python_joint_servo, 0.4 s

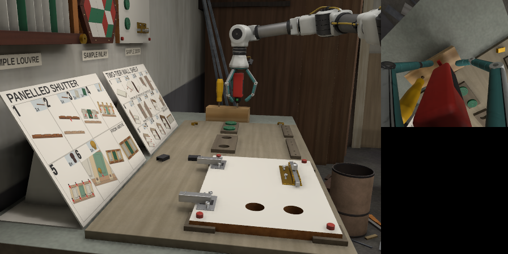R joints 70 107 -82 58 -78 82 47, 212 -833 100, 0 0 -100, 11 99 0, 64, tips 0 -39 189, 33 19 189, -33 19 189. Torso joints 376. Base. Camera 956 596 360, -33 -91 -23, -94 34 1
arm.servo_j([1.215, 1.865, -1.434, 1.011, -1.360, 1.426, 0.821])
arm.gripper.move(0.064)
arm.move_thumb(0.000, -0.039, 0.189)
arm.move_index(0.033, 0.019, 0.189)
arm.move_middle(-0.033, 0.019, 0.189)
torso.move(0.376)
base.move(0.000, 0.000, 0.000)

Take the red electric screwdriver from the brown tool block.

arm.servo_j([1.214, 1.861, -1.450, 1.008, -1.351, 1.412, 0.819])
arm.gripper.move(0.054)
arm.move_thumb(0.000, -0.033, 0.175)
arm.move_index(0.029, 0.017, 0.175)
arm.move_middle(-0.029, 0.017, 0.175)
